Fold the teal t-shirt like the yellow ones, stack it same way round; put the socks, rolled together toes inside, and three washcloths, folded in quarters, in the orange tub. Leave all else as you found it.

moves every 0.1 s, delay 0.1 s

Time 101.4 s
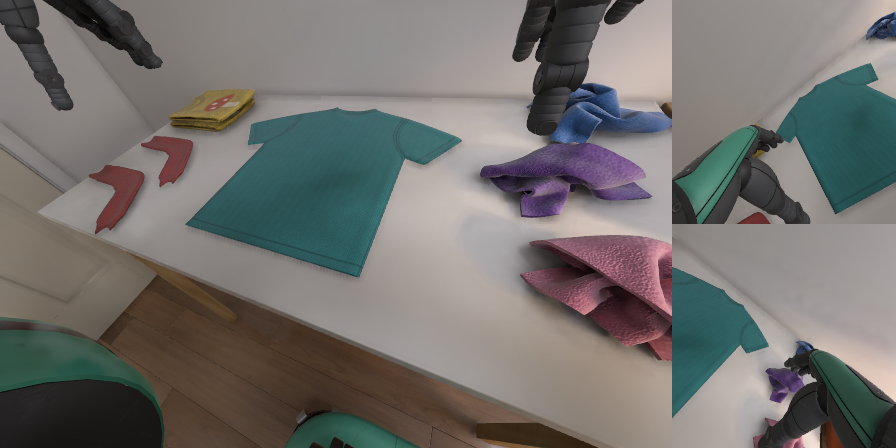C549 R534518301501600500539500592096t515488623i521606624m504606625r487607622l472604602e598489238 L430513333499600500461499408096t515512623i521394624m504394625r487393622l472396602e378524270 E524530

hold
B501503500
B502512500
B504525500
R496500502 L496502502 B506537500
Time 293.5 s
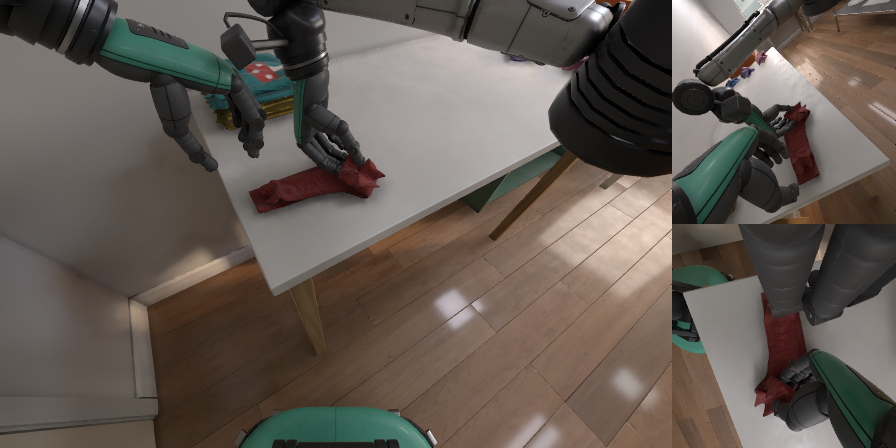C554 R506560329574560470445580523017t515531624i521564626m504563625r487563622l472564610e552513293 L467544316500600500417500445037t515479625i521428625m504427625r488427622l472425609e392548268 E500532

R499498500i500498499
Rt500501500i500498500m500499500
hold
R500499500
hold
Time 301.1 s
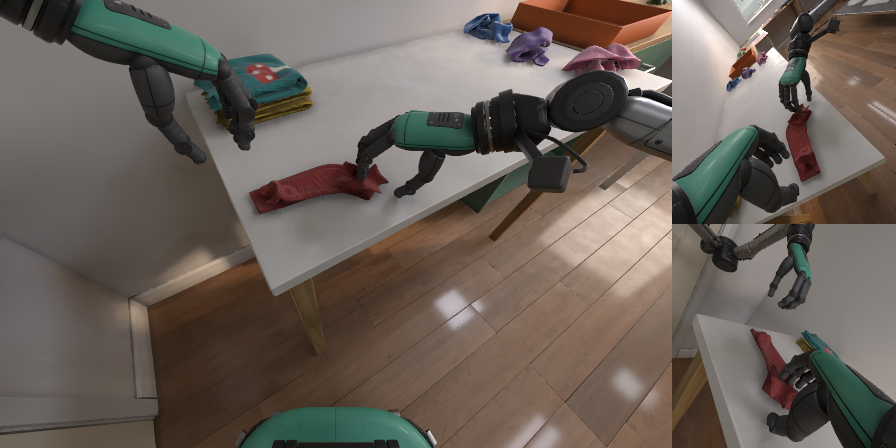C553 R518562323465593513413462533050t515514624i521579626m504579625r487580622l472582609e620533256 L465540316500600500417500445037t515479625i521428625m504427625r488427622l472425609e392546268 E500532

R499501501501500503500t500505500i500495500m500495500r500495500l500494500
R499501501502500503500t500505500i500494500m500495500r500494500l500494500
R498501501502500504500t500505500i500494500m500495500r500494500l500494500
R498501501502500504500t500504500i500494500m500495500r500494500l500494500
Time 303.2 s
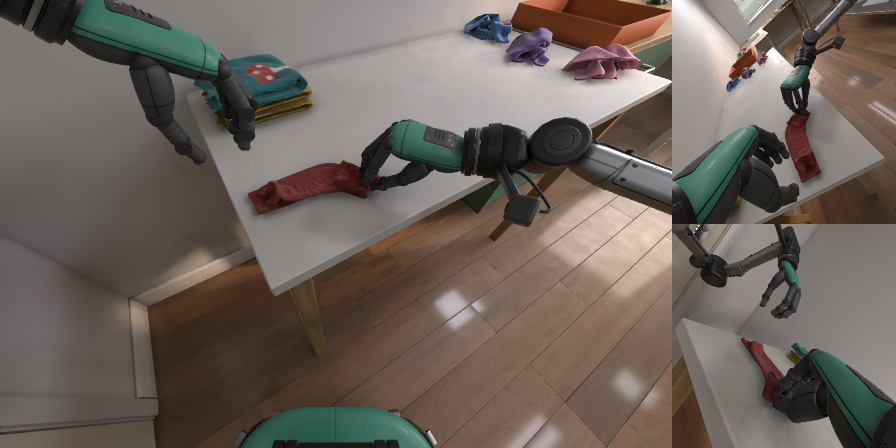C553 R514564325446582521423442529000t515537625i521551626m504551626r487547622l472549609e620539254 L465540316500600500417500445037t515479625i521428625m504427625r488427622l472425609e392546268 E500532

hold
hold
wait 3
R499498499499499497500 L498500499500499500500
R498496500498499494500 L497500498
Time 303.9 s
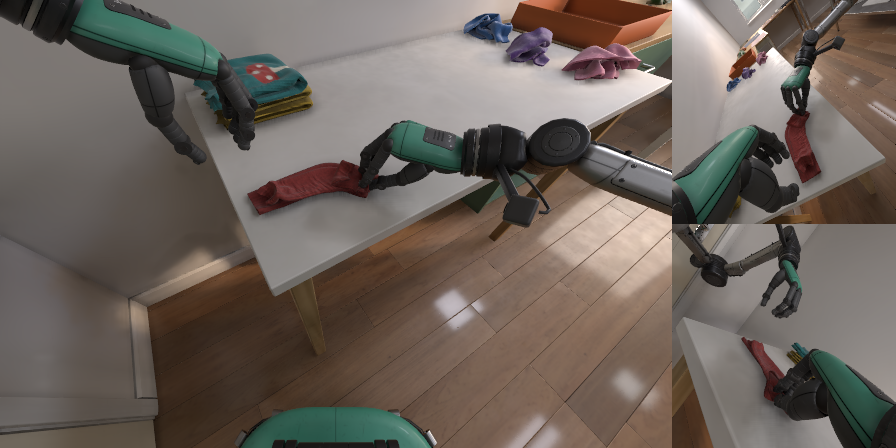C553 R514565325446582521423443529000t514540625i522552626m503552626r487547622l472549609e620539254 L465540316500600500417500445037t515479625i521428625m504427625r488427622l472425609e392546268 E500532

R498494501497499492500 L496500497500498500500
R498494501496499490500 L495499497
R498494500496499489500 L495499497500498500500
R497494500496498489500e493486515 L495500497500498500500
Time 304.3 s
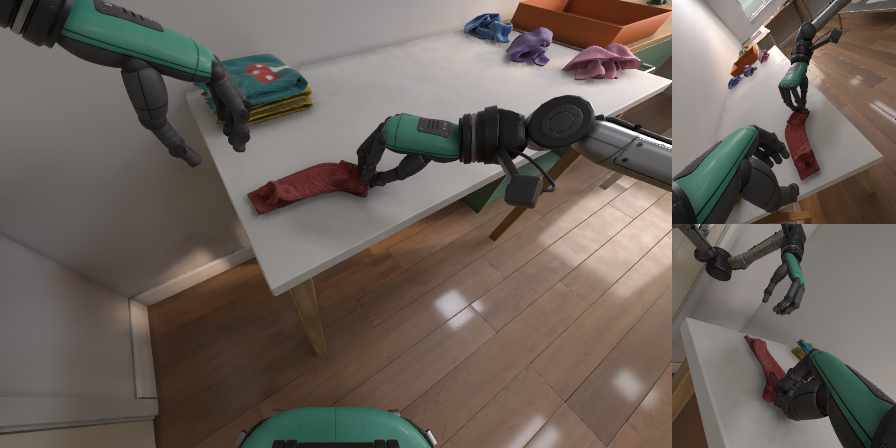C553 R513563325456588516417453529000t514540625i522552626m503552625r487547622l472549609e618536258 L464540315500600500418500443037t515479625i521428625m504427625r488427622l472425609e390546266 E500532

R497493501496498488500 L494500496500498500500
R497493501496499487500 L494500495500498499500
R496493501496499486500 L493499495500498499500
R496493500495498486500 L493500495500498500500
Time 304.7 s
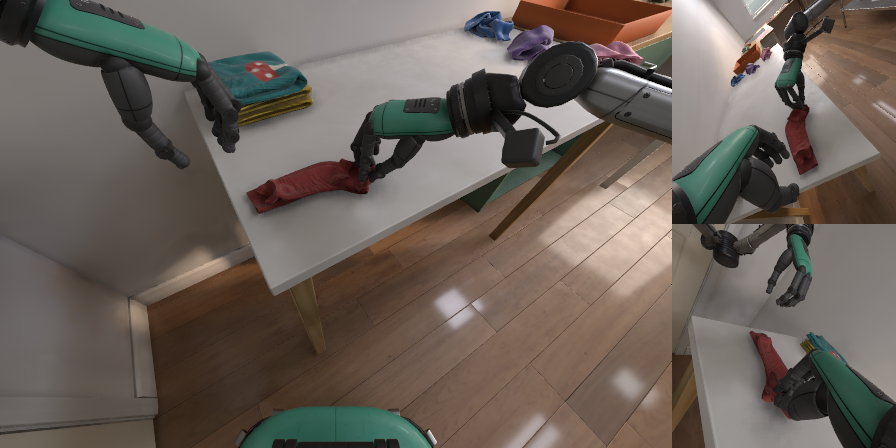C554 R513560325472595509409470530000t514540625i522552626m503552625r487547622l472549609e615530265 L461540313500600500420500440037t515479625i521428625m504427625r488427622l472425609e388545264 E500532

R495493501496497485500 L493500495500498500500
R495494501496496485500 L493500495500498500500
R494494501496496485500 L492499495500498500500
R493494501496497484500 L492499494500497500500
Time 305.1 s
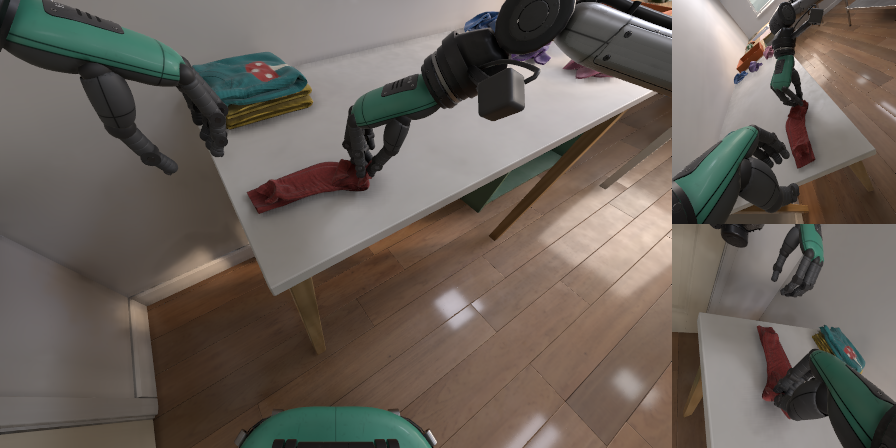C554 R511558326493600502404492527000t514540625i522552626m503552625r487547622l472549609e607525274 L458540311500600500422500438037t515479625i521428625m504427625r488427622l472425609e385545260 E500532

R492495501497497484500 L493500494
R492495501497496484500 L492500494500498500500
R492496502496496484500e469481517 L492500494500498500500
R492497502496496484500 L492499494500498500500
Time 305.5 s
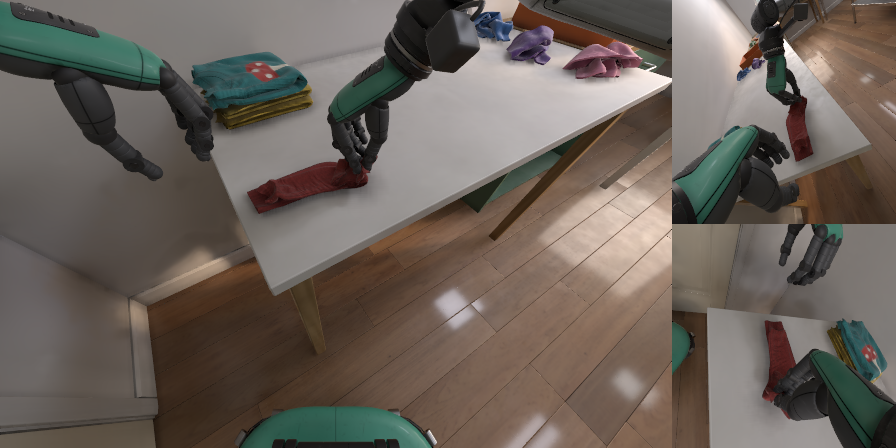C554 R509556326516599497404516522000t514540625i522552626m503552625r487547622l472549609e596518282 L455540308500600500424501435037t515479625i521428625m504427625r488427622l472425609e382544255 E500532

R491498501497496484500 L493500494499498500500
R491500500498495484500 L493500494500497500500
R491501501499494484500 L493500494500497501500
R490500501499494485500 L493499494500497500500
